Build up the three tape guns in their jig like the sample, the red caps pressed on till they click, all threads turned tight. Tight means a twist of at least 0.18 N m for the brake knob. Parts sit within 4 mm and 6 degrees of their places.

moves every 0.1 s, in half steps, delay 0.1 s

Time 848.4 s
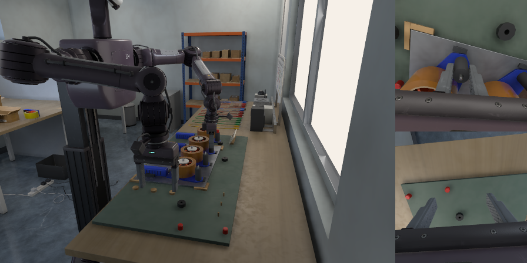C519 R472597410500600500403500523085e400510406 L516625553500600500494500400025e491519613

hold
L498498502500500500510
L498498502500500500507
hold
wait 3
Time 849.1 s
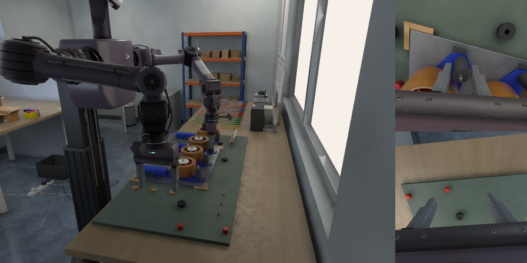C519 R472597410500600500403500523085e400510406 L516625553500600500494500400032e491519613

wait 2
L498482504
L498462504
L500442504e496468506
L502434512500496500514e492462514
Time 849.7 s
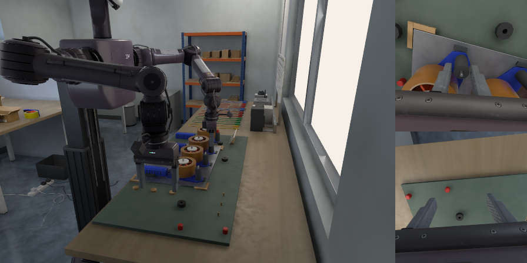C519 R472597410500600500403500523085e400510406 L516621554500600500494500400032e490517615

L515448541500480500500
L527470573500462500500
L533488587500442500500
L535498589500426500500
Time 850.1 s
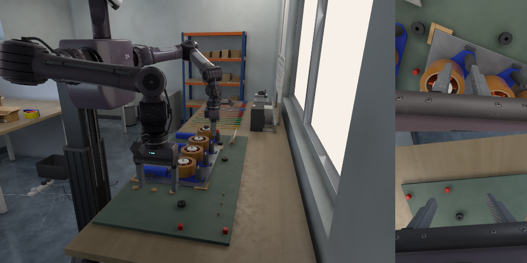C519 R471597410500600500403500523085e400511406 L519610562500600500509500400032e486512622

L533502581500420500500
L527506571500420500500
L520510557500420500500e490508514
L515514541500424500500e494510510
